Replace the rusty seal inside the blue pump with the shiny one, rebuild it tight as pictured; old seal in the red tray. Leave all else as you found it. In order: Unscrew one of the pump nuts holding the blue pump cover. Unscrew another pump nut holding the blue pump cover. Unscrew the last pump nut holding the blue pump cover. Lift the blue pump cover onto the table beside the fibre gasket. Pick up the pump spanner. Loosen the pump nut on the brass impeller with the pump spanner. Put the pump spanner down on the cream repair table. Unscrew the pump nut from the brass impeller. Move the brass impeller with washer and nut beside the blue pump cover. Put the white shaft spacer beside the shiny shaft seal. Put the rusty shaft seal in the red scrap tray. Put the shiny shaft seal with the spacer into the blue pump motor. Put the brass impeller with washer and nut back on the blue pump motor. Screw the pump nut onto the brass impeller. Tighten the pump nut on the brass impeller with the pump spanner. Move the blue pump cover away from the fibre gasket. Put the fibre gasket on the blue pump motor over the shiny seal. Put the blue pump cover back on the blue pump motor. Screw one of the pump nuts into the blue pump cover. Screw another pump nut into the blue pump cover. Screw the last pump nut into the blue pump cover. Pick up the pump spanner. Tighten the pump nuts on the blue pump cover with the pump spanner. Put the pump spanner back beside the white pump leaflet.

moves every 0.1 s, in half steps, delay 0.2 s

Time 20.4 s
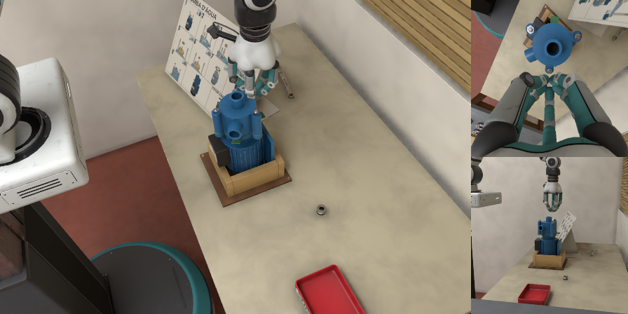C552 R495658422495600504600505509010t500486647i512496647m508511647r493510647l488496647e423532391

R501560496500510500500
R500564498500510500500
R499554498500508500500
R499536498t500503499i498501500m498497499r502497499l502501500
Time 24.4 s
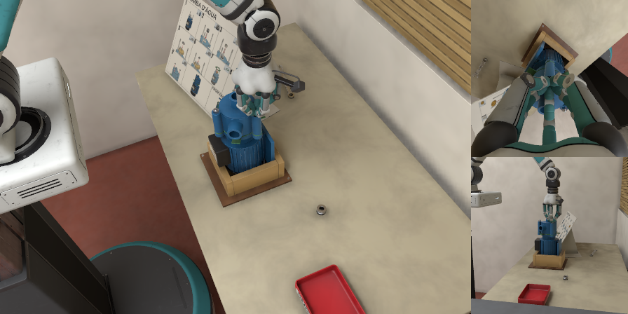C552 R496673422495600505400495492004t500490645i510497646m506508646r494508646l489496646e431538394

Rt500496501i504500500m502503500
R499496498l498500500
R499494498t500498501i501499501m500500501
R499494498500526502500t500502500i498500500m499499500r501499500l503500500
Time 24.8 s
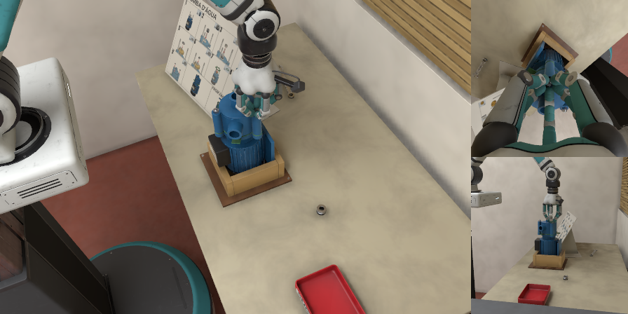C552 R496673421495600505400495492012t500485646i515497646m508511646r492511646l485496646e431538394

R499496498497570505500t500506497i491502495m494492495r506492495l509502495
R499498498495598505500t500502500i498500500m499499500r501499500l502500500
R499500498493606504500t500505498i492502496m495493496r504494496l508502496
R499498498495606505500t500498502i502499502m501501502r499502502l498500502
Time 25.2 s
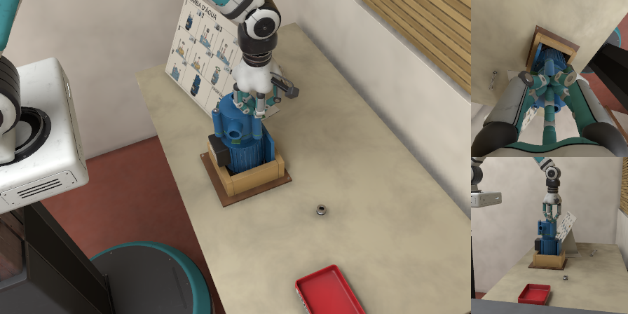C552 R496672421494600505404493526007t500488645i512497645m507509645r494509645l489496645e431538394

R499498498495606505500t500501500i498500499m499498499r501499499l501501499
R499498498495608505500t500499501i502500501m501501501r499502501l498500501
R499500498495608505500i500500501l500500501
R499498498495606505500r500501501l500500501
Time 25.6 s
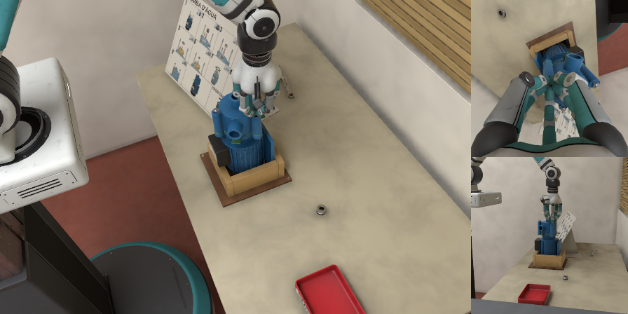C552 R495672421495600505451493587008t500487646i512496646m507509646r493509646l488496646e431537394

R499498498494606507500t500501500
R499498498494606507500
R500500498495608505500
R500498498495608505500
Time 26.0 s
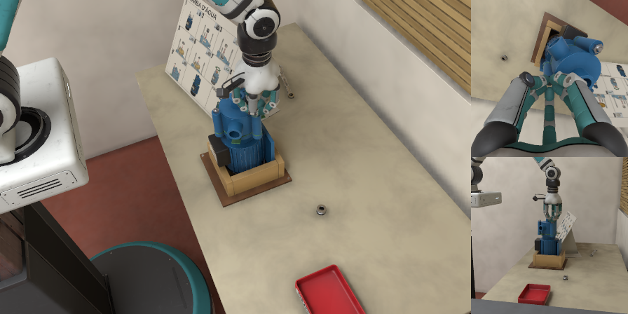C552 R495672421494600505528497596009t500487647i513496647m507510647r492511647l487496647e431537394

R499498498495606505500
R499498498495606505500
R499498498495606505500
R499498498495608505500
